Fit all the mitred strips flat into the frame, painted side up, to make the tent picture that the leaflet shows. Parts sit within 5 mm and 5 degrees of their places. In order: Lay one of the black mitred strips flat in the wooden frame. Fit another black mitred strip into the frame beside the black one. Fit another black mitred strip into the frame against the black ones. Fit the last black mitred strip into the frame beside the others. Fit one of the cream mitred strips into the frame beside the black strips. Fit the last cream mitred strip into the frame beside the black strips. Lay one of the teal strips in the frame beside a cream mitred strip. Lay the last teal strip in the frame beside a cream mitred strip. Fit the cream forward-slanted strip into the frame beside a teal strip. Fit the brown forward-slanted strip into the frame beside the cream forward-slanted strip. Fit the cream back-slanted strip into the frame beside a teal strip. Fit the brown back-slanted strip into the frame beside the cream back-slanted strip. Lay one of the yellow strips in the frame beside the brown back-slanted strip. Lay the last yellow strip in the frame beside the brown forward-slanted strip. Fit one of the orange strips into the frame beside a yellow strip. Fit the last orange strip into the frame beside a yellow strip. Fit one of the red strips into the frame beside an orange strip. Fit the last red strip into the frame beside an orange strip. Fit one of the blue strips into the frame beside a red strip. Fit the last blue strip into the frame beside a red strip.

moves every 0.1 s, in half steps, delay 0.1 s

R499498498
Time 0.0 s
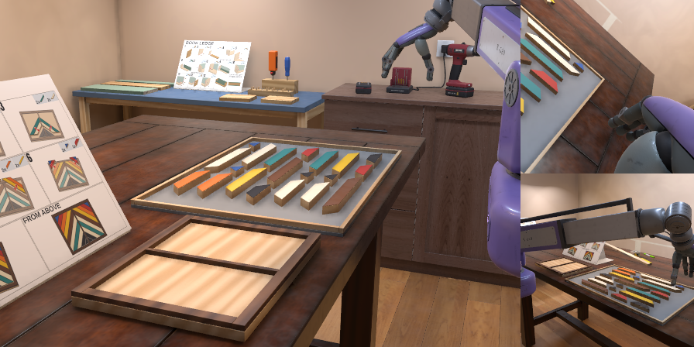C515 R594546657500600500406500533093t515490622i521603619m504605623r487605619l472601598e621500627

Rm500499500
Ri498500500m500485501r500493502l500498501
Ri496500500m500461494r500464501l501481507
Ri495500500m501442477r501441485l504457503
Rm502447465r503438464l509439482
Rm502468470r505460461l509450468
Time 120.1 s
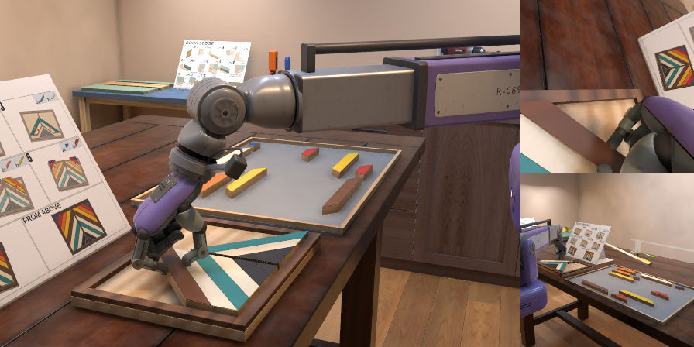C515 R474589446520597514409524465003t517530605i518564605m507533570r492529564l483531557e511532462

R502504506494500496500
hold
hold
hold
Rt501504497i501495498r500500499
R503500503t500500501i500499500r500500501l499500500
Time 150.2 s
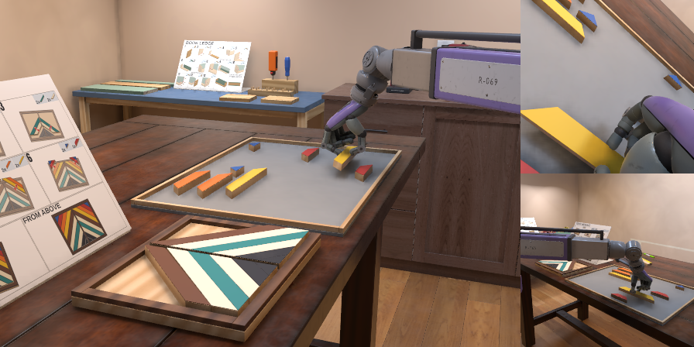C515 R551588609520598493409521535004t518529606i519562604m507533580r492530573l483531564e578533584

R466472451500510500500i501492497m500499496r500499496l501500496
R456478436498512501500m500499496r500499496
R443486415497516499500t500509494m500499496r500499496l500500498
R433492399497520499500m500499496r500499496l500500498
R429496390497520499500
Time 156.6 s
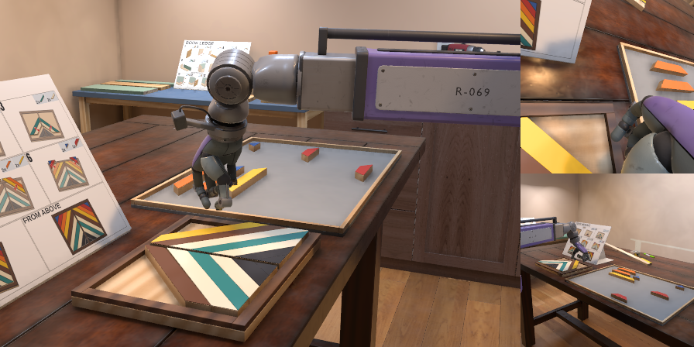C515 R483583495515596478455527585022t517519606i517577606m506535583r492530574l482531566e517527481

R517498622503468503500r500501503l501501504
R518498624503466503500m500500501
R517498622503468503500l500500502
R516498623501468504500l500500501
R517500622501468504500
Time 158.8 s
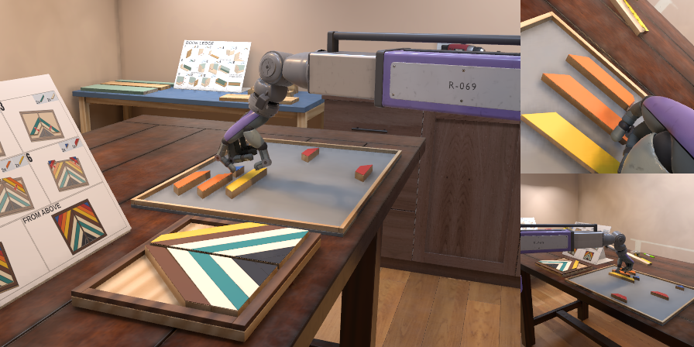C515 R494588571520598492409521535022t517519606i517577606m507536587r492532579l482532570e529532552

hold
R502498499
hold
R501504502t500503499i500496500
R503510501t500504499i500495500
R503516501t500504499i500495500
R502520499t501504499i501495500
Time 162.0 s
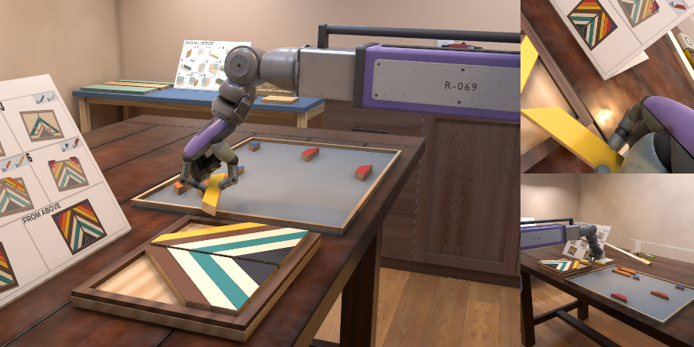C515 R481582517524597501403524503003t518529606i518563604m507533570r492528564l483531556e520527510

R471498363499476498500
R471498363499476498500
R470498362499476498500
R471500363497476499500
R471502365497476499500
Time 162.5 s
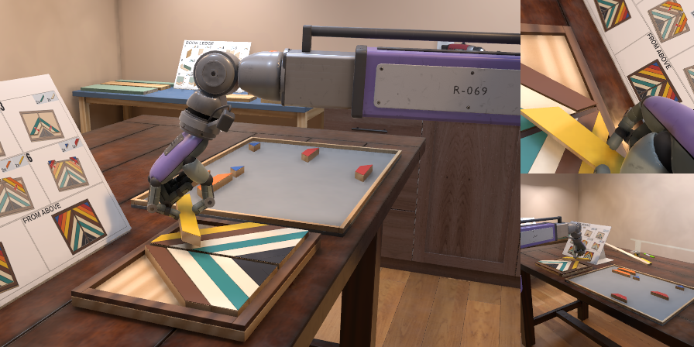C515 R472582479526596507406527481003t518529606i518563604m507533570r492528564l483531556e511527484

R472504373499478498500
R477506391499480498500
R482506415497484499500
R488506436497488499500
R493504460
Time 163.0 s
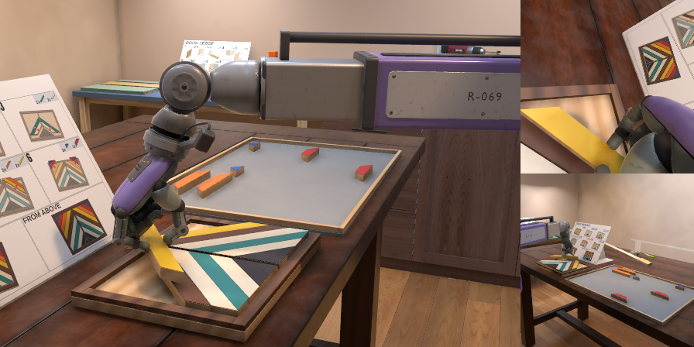C515 R466584454526596511410528466003t518529606i518563604m507533570r492528564l483531556e502528462

Rt500509493i501493498
R499498498498498501500
hold
hold
R503498501
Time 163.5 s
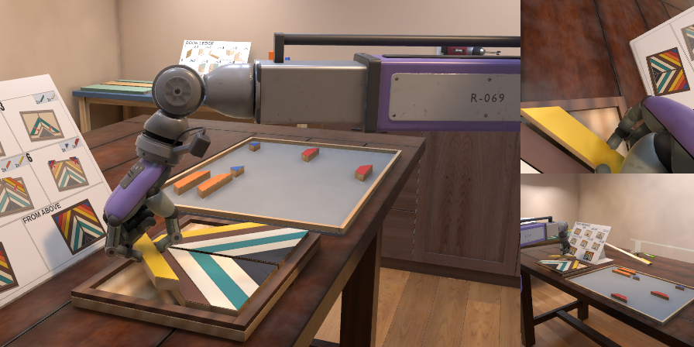C515 R465585448526596512412528462003t518530605i518564606m507533570r492528564l483531556e500529458

hold
R503498503
hold
hold
hold
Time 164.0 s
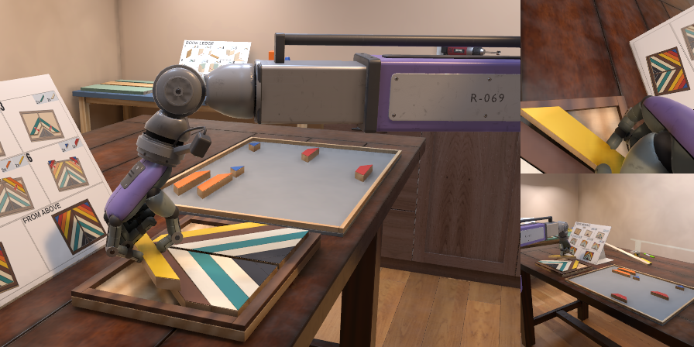C515 R465585448526596511412528462003t518530605i518564606m507533570r492528564l483531556e501529459

R504506500504500511500
R504512500507500519500
R506516500507500517500t500508494i502491495
R506514500
R508510499
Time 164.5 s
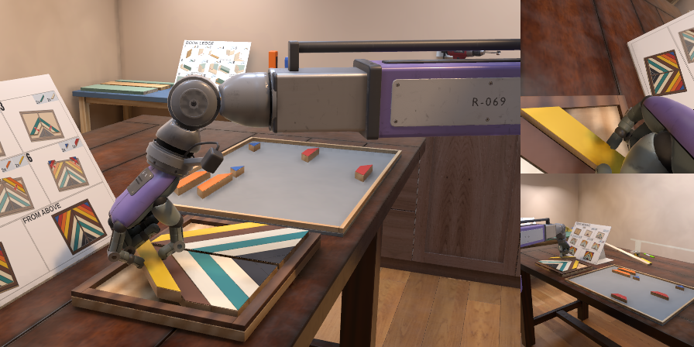C515 R465587448518597515410522463003t518530605i518564606m507533570r492528564l483531556e505531457

R509504496
R510500494
R510500494
R507500497497500499500
R503502501492500497500
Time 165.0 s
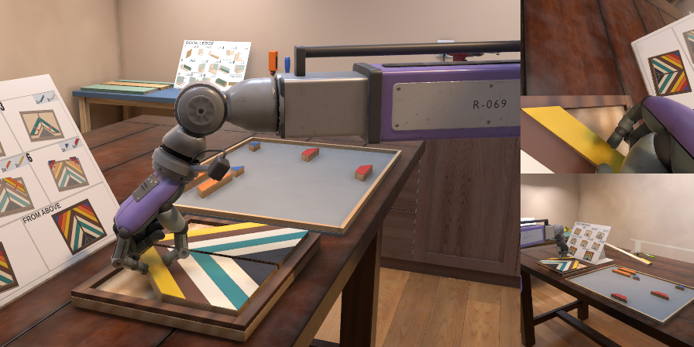C515 R467589447517597515409521464003t518530604i518564605m507533570r492528564l483531556e508533456

R501502504492498497500
R501502504494498496500
R501502504497500497500
hold
R503498501
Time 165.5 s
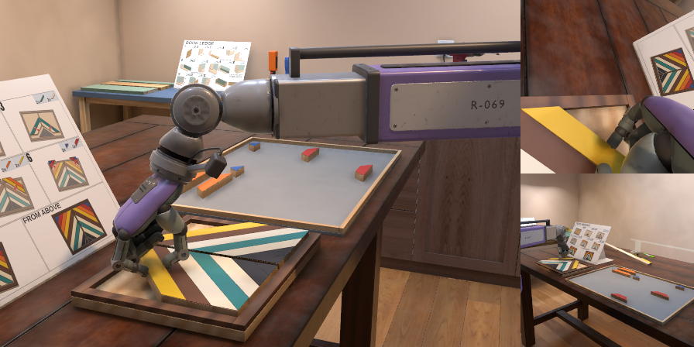C515 R467590447519598511410522462003t518530604i518564605m507533570r492528564l483531556e506533458

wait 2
R503500501t500504498i501495499r500500499
Rt501500500i501500500r500500499
R503498501t500499500i500501500r499500500
R503494501r499500500
R503486501t499498500i499501500r500500499
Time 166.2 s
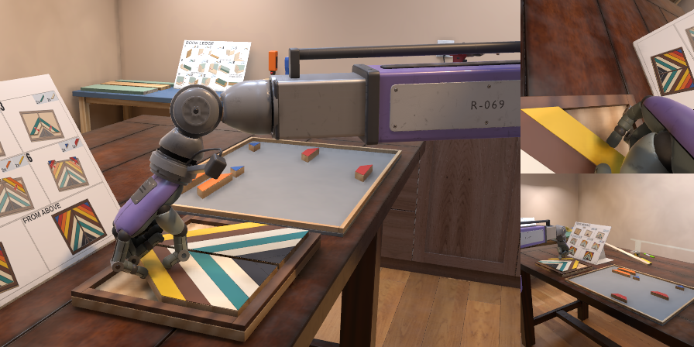C515 R467590447520598511410522462004t518530604i519566606m507533570r492528564l483531556e506534458

R503480501t500498500r501500500
R503474501t500495501i499505500m500500501l500500501
R501470504t499492502i499508500m500501508r499501505l500500502
R501474519498504501500t499491502i499510500m500502509r499501506l500500508
R500482539498506501500t499494500i499506499m500502509r499503507l500500508
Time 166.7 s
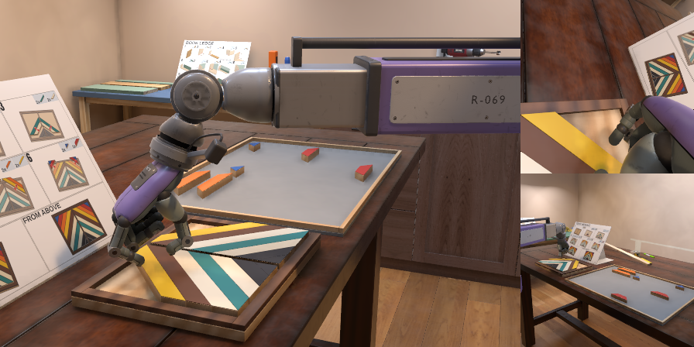C515 R467584447519598510410522462014t517523606i517572606m507533574r492529567l483531558e506530458

R499488565500510500500t499498500m499502508r499502508l500501509
R499492586500514500500m499502507r499501507
R498494610500520500500m500501506l500501505
R498496627500524500500m500501503r500500502
R497498636500524500500m500501502l500501502
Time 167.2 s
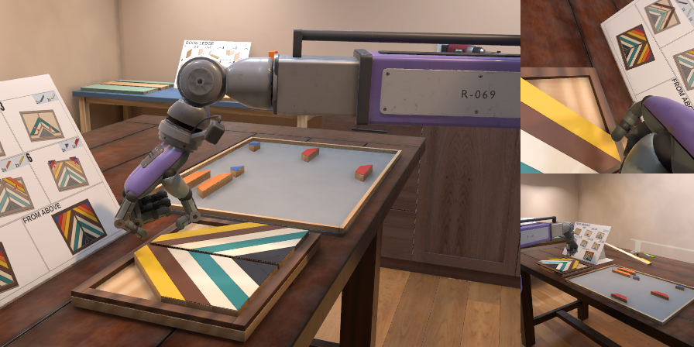C515 R467582467520598507406521474022t516520606i516577605m506536585r491531577l482531568e507528471

R498498638501524502500l500501502
R496498639503524501500
R498498638502524499500
R496498639500524500500
R496498639501524502500
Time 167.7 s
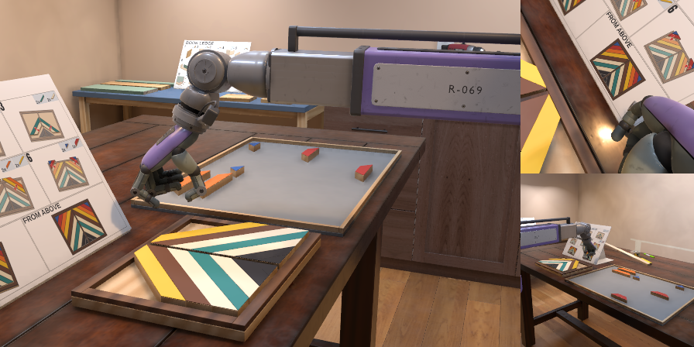C515 R466582498521598503403521492022t516520606i516577605m506536587r491531578l482532570e507528497

R498498638503524501500
R499498640502526499500
R498498638500526500500
R496498639501524502500
R497502636503524501500
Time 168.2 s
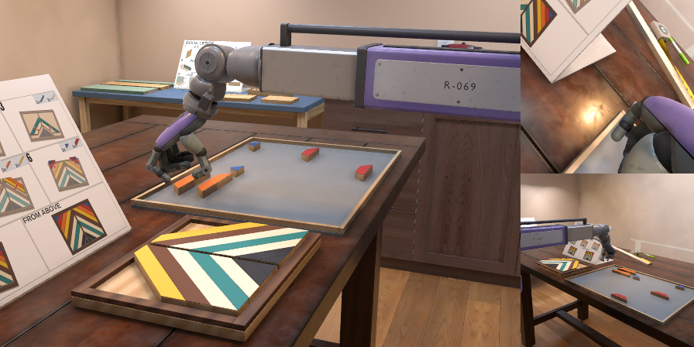C515 R465582536521598496403521514022t516520606i516577605m506536587r491531578l482532570e505528523

R496508634503524501500
R497514619503522501500
R498520600501518502500
R500522573500512500500
R501518551502510499500
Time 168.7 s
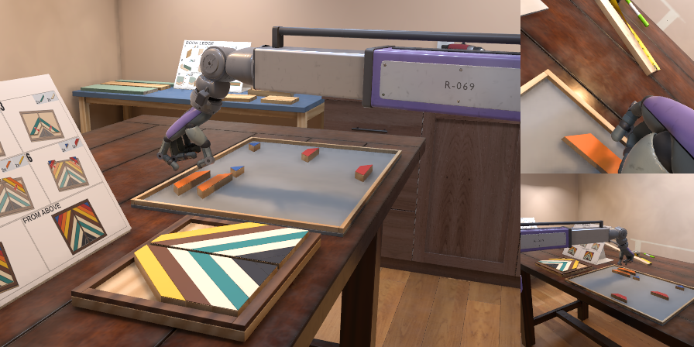C515 R465585563520598493407521531022t516520606i516577605m506536587r491531578l482532570e503530548

R500510528
hold
R503498501
hold
hold
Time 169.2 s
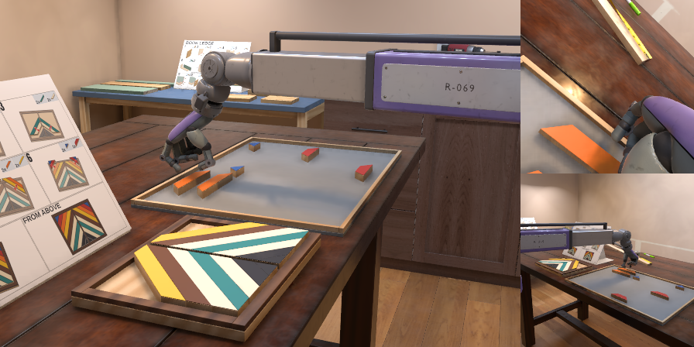C515 R465588570520598493409521535022t516520606i516577605m506536587r491531578l482532570e502533553

hold
hold
R499498498
hold
R501498497
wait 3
R503506501t500503498i500497500
R503514501t501504498i501495500
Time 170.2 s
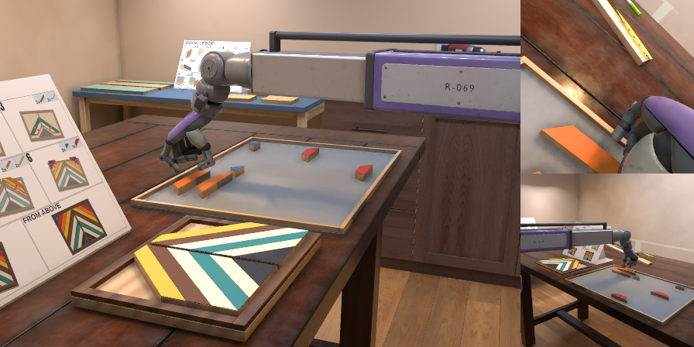C515 R464588570520598493409521535022t516520606i516577605m506536587r491531578l482532570e502532553

R501518502t501504498
R500518500t501504499i501495500
R502516499t501504500i500495500
R502512499t500504500
Rt500503500i500495500
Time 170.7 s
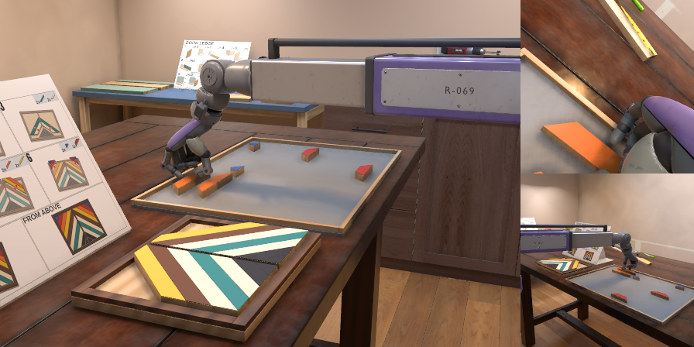C515 R464592570520598493409521535013t517525604i518570605m506536587r491531578l482532570e502536553

Rt500502500i500495500
Rt500502500
Rt500502500i501495499
Rt500501500i500499500
Rt500502499i500497498m500499499r500500499
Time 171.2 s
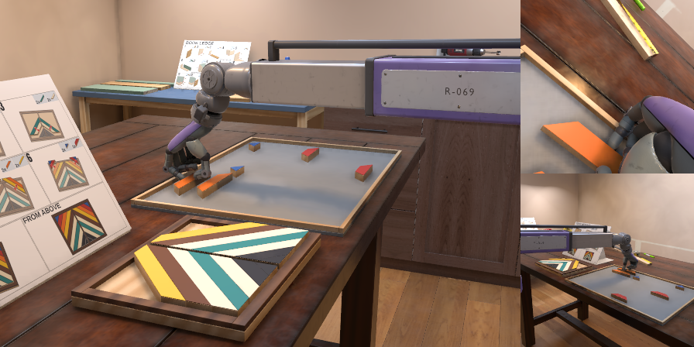C515 R464593570520598493409521535007t517528604i518565605m506536587r491531578l482532570e502537553

R502490499t501505497i501494497m500498496r500499496l501500497
R502480499t501507497i502492496l502499496
R502472499m500498496r500499496
R503468497t500509496i501491496m500498496r500499496l501499496
R504466481498496501500m500498496r500499496l501499496
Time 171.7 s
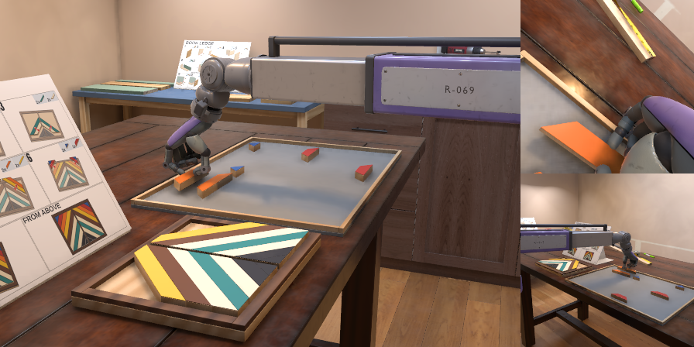C515 R464590570520598493409521535005t518529605i519563604m506535583r491530575l483531566e502534553

R503466463498494501500i501492497m501499496r500499496
R503470437499490498500m501499496r500499496l501500496
R503478415499486498500t501509494m500499496r500499496l501500497
R502486390499480498500m500499496r500499496l501500497
R502492373499476498500m500499496r500499496l500500498
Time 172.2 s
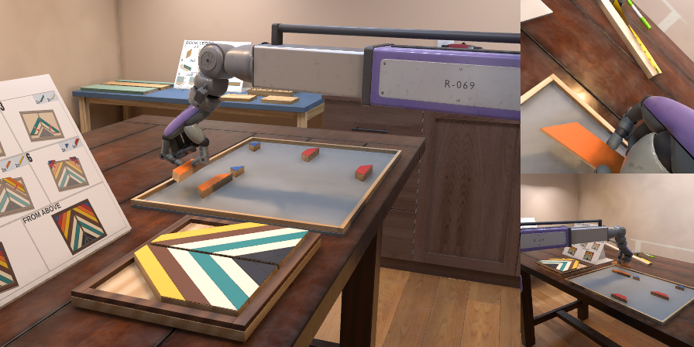C515 R464583559521598494407521529003t518529606i518563605m507532577r492529570l484530560e503528544

R501494360499476498500
R501496358497476497500m500500497r500500496l500501499
R501498360497476497500
R500498363497476497500
R500498361497476499500i501492497m500501498r500501497
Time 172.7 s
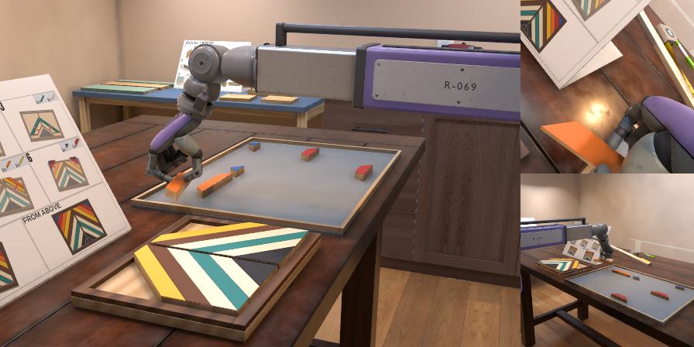C515 R464582525523597498403523509003t518530605i518563605m507532572r492528566l483531557e503527518

R499498359497476499500
R498498361499476496500
R496498362499476496500
R496498362499476496500
R497498360497474499500
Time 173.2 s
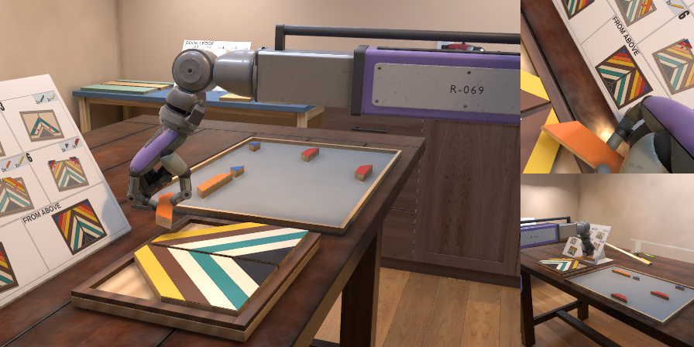C515 R463582490526597503404526489003t518530605i518563605m507533570r492529564l483531557e501527491

R495500360497474499500
R495502365499476498500
R494506380499480496500
R496508401497484499500
R497510426497488499500
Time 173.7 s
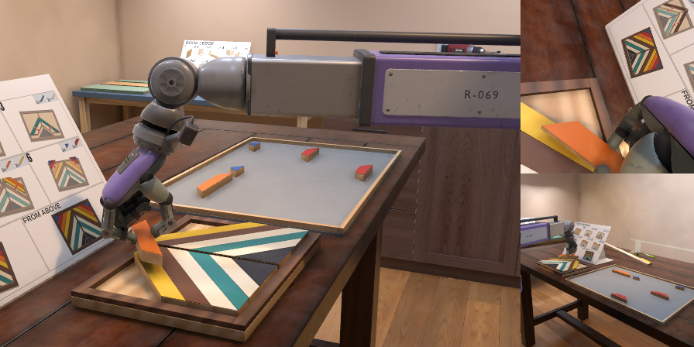C515 R461583456526596509409528469003t518530605i518563605m507533570r492529564l483531557e497527465

R499508447497490499500
R499504470
hold
hold
hold
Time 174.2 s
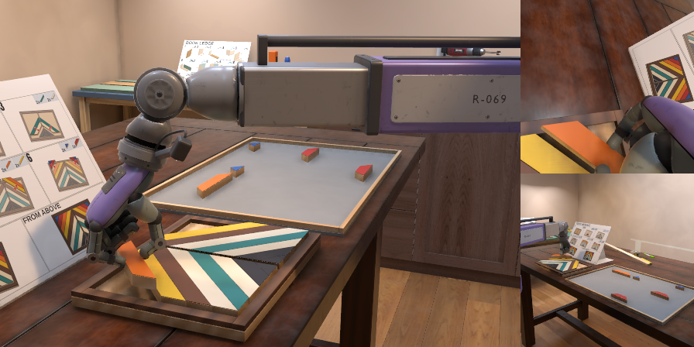C515 R460585444527596510412529462003t518530605i518563605m507533570r492529564l483531557e495529455

Rt499509493i501493497
hold
R502498506
hold
hold
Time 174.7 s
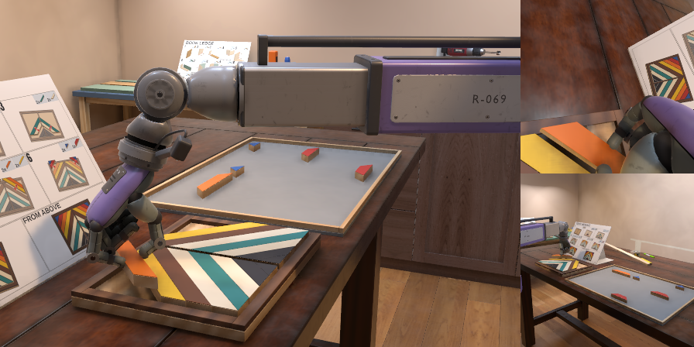C515 R460585444527596510412528462003t517530605i518564605m507533570r492529564l483531557e495529456

hold
R504506500498504505500
R504512500495506508500
R507512502497506508500
R507508502
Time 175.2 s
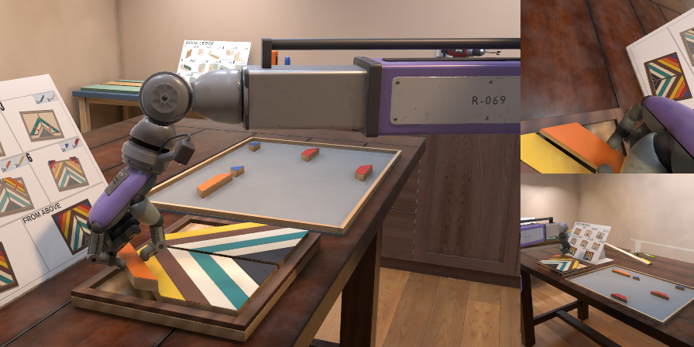C515 R460587444524597508410525464003t517530605i518564605m507533570r492529564l483531557e497531456

R507504502
R505502502
R503502503
R503504503
R501506502
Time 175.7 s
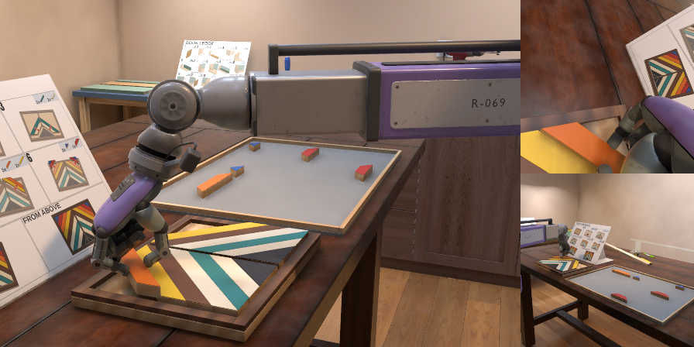C515 R461589445523597507409524465003t517530605i518564605m507533570r492529564l483531557e499532457

R501506502
Rt501502501i502491495
hold
R507500502i502492496
hold
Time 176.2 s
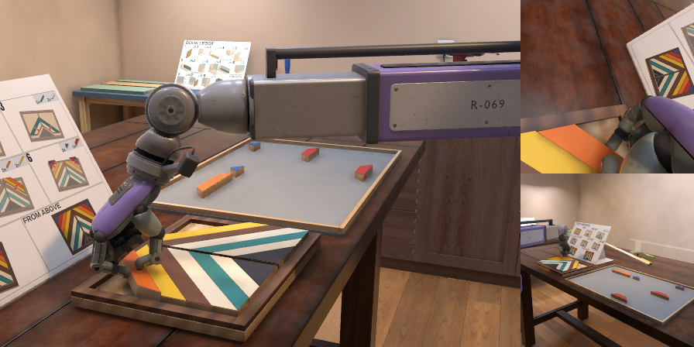C515 R461590445523597507409524465000t518539600i519560603m507533570r492529564l483531557e498533457

R503498501t500497502i500496499m500500501
Rt500496502m500500504r500501501l500500504
Rm500500506r500501503l500500505
Rt500501501i501495498m500501506r499501503l500500506
Rr499500502
